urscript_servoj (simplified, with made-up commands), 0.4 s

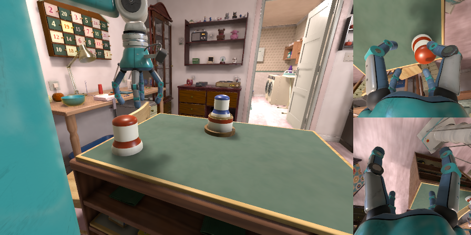R joints 95 73 -63 122 116 -98 -17, 346 -236 1240, 0 0 -100, 0 100 0, 126, tips 0 -73 123, 72 0 123, 0 72 123, -72 0 123. L joints 74 115 -79 126 -76 76 -94, 295 473 1121, 0 0 -100, -50 -86 0, 79, tips 0 46 123, 46 0 123, 0 -46 123, -46 0 123. Torso joints 561. Base. Head 54 17. Camera 130 76 1201, 56 77 -30, 81 -59 0
right: servoj([1.6619, 1.2721, -1.1022, 2.1249, 2.0195, -1.7095, -0.3011])
right: rq_move(0)
right: set_thumb([0.000, -0.073, 0.123])
right: set_index([0.072, 0.000, 0.123])
right: set_middle([0.000, 0.072, 0.123])
right: set_ring([-0.072, 0.000, 0.123])
left: servoj([1.2958, 2.0046, -1.3827, 2.2059, -1.3227, 1.3322, -1.6355])
left: rq_move(96)
left: set_thumb([0.000, 0.046, 0.123])
left: set_index([0.046, 0.000, 0.123])
left: set_middle([0.000, -0.046, 0.123])
left: set_ring([-0.046, 0.000, 0.123])
set_torso([0.561])
set_base([0.000, 0.000, 0.0000])
set_head([0.9458, 0.3019])

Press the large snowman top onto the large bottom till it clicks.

right: servoj([1.6632, 1.2729, -1.1014, 2.1243, 2.0203, -1.7105, -0.3016])
left: servoj([1.3038, 2.1319, -1.4928, 2.3068, -1.3595, 1.2548, -1.6833])
left: set_ring([-0.047, 0.000, 0.123])
set_base([0.000, 0.000, 0.0001])
set_head([0.9433, 0.3019])
